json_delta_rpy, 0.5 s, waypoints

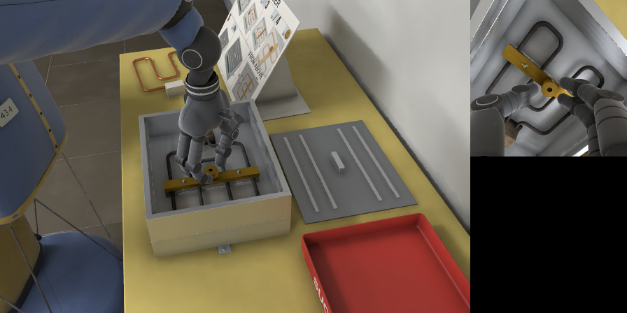R 641 -166 928, 0 0 -100, -59 -81 0, 32, tips 0 -28 176, 15 27 178, -15 26 178. Camera 795 -886 1580, -11 75 -65, 99 10 -5

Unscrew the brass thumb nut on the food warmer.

{"arm": {"position": {"x": 1.6, "y": -1.2, "z": -0.2}, "rotation": {"roll": 0.0, "pitch": -0.4, "yaw": -53.1}, "thumb": {"thumb_x": 0.0, "thumb_y": 0.5, "thumb_z": 0.0}, "index": {"index_x": 0.0, "index_y": -0.2, "index_z": -0.1}, "middle": {"middle_x": 0.0, "middle_y": -0.3, "middle_z": -0.1}}}
